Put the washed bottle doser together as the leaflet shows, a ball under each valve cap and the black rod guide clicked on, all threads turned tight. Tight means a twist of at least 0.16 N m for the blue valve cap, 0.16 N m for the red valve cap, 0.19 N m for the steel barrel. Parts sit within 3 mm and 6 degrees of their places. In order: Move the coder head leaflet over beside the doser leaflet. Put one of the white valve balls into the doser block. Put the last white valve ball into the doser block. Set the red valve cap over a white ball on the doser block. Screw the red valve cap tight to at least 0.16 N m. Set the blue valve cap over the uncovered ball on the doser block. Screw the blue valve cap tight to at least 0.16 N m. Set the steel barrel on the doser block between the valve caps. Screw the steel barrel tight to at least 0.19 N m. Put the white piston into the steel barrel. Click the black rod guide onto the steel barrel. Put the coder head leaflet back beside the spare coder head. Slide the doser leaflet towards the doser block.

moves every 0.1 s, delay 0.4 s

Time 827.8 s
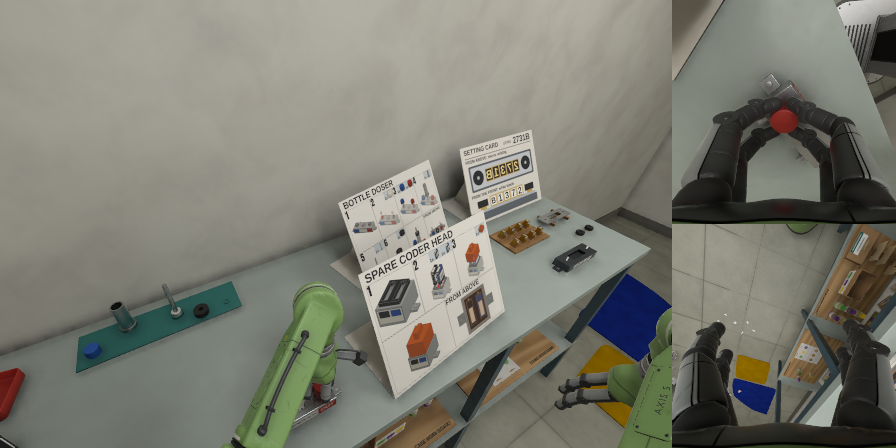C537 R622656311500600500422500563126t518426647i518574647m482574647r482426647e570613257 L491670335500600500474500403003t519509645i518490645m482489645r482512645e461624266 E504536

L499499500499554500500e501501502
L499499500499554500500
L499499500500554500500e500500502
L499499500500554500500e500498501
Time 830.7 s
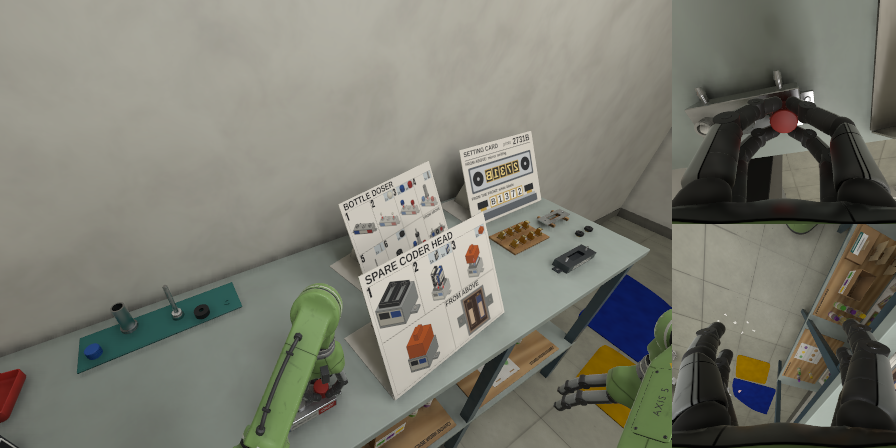C537 R622657311500600500422500563126t518426647i518574647m482574647r482426647e570614257 L491671335500600500596500528004t519509645i518490645m482488645r482512645e463636269 E504536

L498499499500448500500i500500499
L498499499500449500500i500501500m500501500
L499500499500449500500i500501500
L500500499500448500500
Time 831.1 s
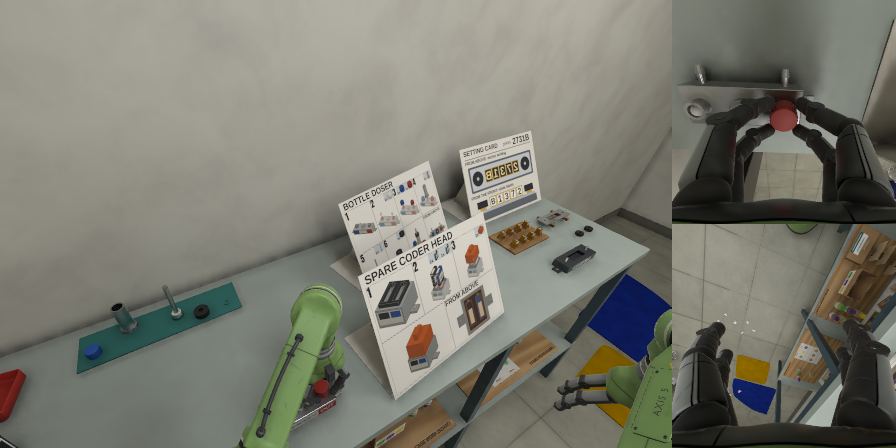C537 R622657311500600500422500563126t518426647i518574647m482574647r482426647e570614257 L492670335500600500575500566024t518520647i518480647m482481647r482519647e462633268 E504536

L500499499500449500500
L499499499501449500500
L499499499501449500500
L499500499500449500500
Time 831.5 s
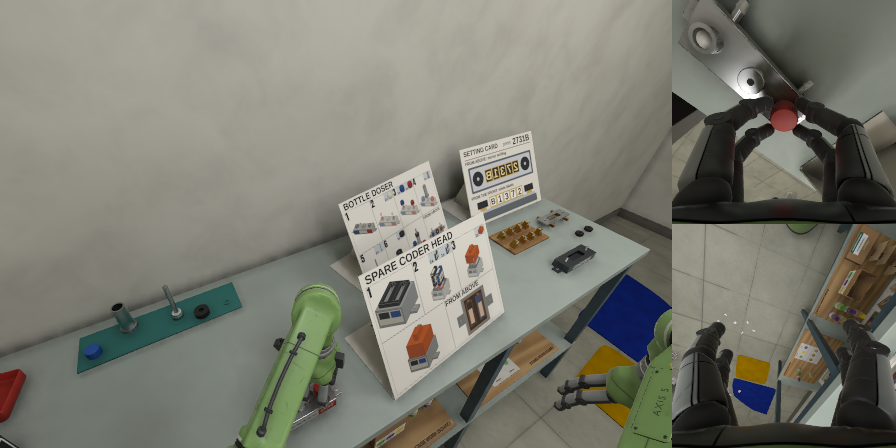C537 R622657311500600500422500563126t518426647i518574647m482574647r482426647e570614257 L491671335500600500517500599023t518519647i518480647m482481647r482519646e462630267 E504536

L499500499500449500500
L499500499500448500500
L499499499500448499500
L499499499500449499500
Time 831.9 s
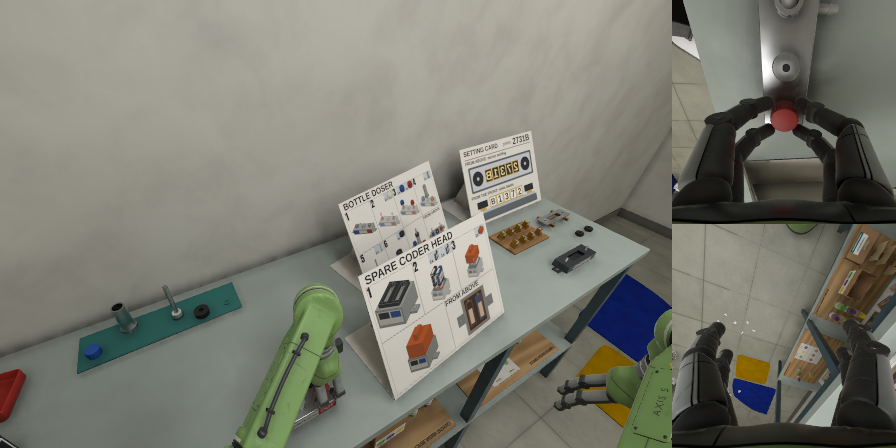C537 R622657311500600500422500563126t518426647i518574647m482574647r482426647e570614257 L492671335500600500442500582023t518519647i518481647m482481647r482519646e461626266 E504536

L499499499500449500500e500494500
L499499499500448500500e500499500
L499499500500448500500
Re500499501 L499500499500449500500e500501501
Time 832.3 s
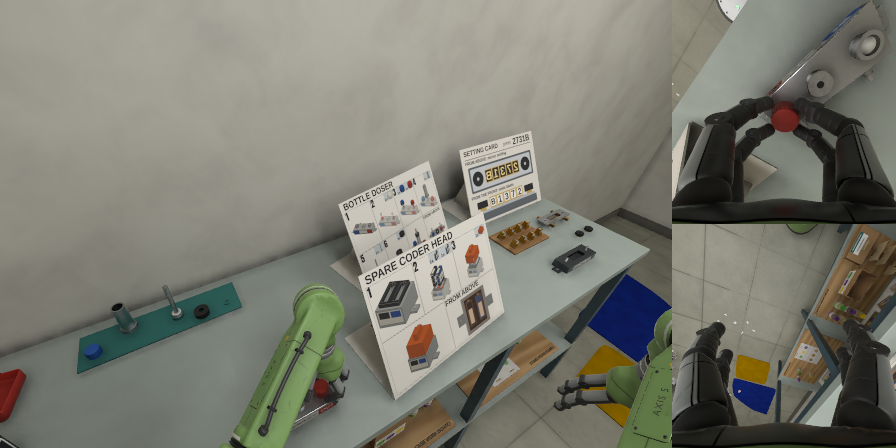C537 R622657311500600500422500563126t518426647i518574647m482574647r482426647e570614257 L492671334500600500400500508022t518519647i518481647m482481647r482519646e461620265 E504536

L499500499500449500500
L499499499501448500500
L498499499501448500500
L499499499500449500500
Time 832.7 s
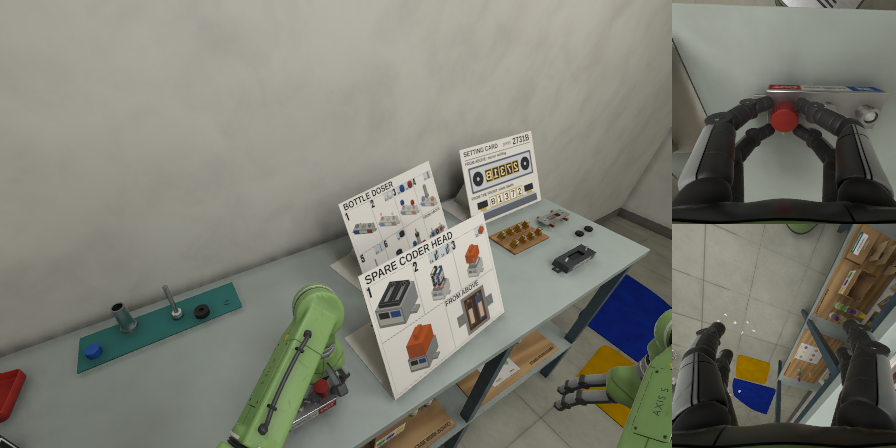C537 R622657311500600500422500563126t518426647i518574647m482574647r482426647e570613257 L491670335500600500424500435022t518519647i518481647m482481647r482519646e461619265 E504536

L499499499500449499500
L499499499501448499500
L499500499500452500500
L499500499500470500500
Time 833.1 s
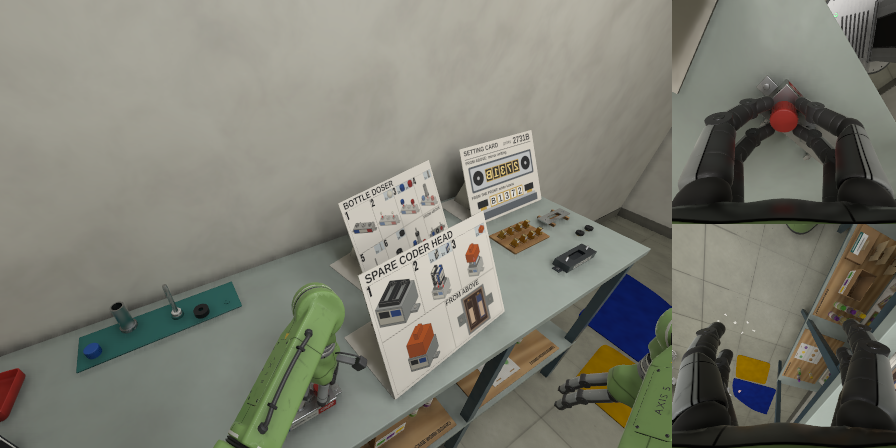C537 R622656311500600500422500563126t518426647i518574647m482574647r482426647e570613257 L491670335500600500482500402022t518519647i518481647m482481647r482519646e460616264 E504536

Le502523504
Le502523504
hold
Lt500497500i500503500m500503500r500498500
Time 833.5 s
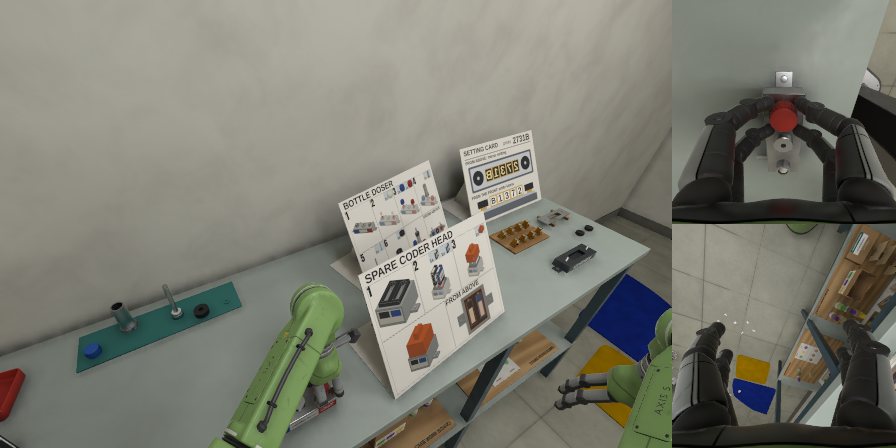C537 R622656311500600500422500563126t518426647i518574647m482574647r482426647e570613257 L491670335500600500559500419022t518519647i518481647m482481647r482519646e460613264 E504536

Lt500495500i500505500m500505500r500495500e501504502
Lt500495500i500505500m500505500
L500499499500501500500t500495500i500505500m500505500r500495500
L500498499500505500500t500498499i500503499m500503499r500498499
L499499499500523500500t500495498i500507497m500508497r500493497
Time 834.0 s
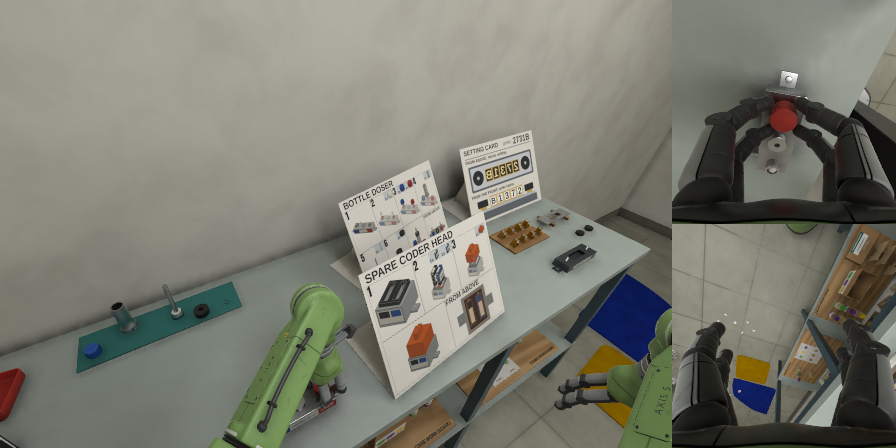C537 R622656311500600500422500563126t518426647i518574647m482574647r482426647e570613257 L491670335500600500562500421021t518518647i518481647m482482647r482519646e460613264 E504536

L499499499500543500500t500493497i500512495m500512495r500490496
L499499499500553500500i500512495m500511495r500490496
L500499499500555500500t500494497i500512495m500511495r500490496
L500499499500555500500t500493496i500513494m500512494r500489495
